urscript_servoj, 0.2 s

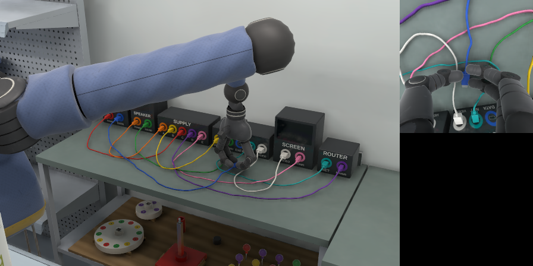R joints 109 43 -124 102 -67 9 60, 772 -313 23, 1 1 -100, 5 100 1, 6, tips 0 -18 159, 15 8 161, -15 15 160. Torso joints 674. Base. Camera -396 -1181 824, 68 60 -42, 65 -76 -2
servoj([1.9027, 0.7548, -2.1569, 1.7845, -1.1666, 0.1515, 1.0447])
rq_move(244)
set_thumb([0.000, -0.018, 0.159])
set_index([0.015, 0.008, 0.161])
set_middle([-0.015, 0.015, 0.160])
set_torso([0.674])
set_base([0.000, 0.000, 0.0000])

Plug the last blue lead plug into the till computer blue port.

servoj([1.9227, 0.7564, -2.1518, 1.7881, -1.1828, 0.1687, 1.0451])
rq_move(255)
set_thumb([0.000, 0.006, 0.142])
set_index([0.015, -0.012, 0.147])
set_middle([-0.015, -0.006, 0.148])
set_base([0.000, 0.000, -0.0001])
